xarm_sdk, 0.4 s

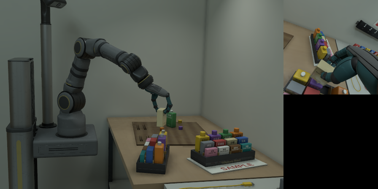R 405 -339 200, 14 21 -97, 86 -51 1, 20, tips 14 22 104, 18 55 105, 3 55 105. Base. Camera 70 -1605 470, 19 97 -16, 98 -19 2
arm.set_servo_cartesian([404.6, -338.7, 200.2, 179.2, -14.6, 59.8])
arm.set_gripper_position(210)
arm.move_thumb(13.8, 22.5, 104.5)
arm.move_index(17.9, 54.6, 105.1)
arm.move_middle(3.4, 55.4, 104.7)
base.move(0.0, 0.0, 0.0)

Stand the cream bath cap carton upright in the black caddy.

arm.set_servo_cartesian([356.9, -390.4, 172.4, 179.1, -14.8, 71.3])
arm.set_gripper_position(52)
arm.move_thumb(14.7, 30.5, 102.5)
arm.move_index(17.6, 49.0, 103.6)
arm.move_middle(3.4, 53.0, 103.9)
base.move(0.0, 0.1, 0.0)
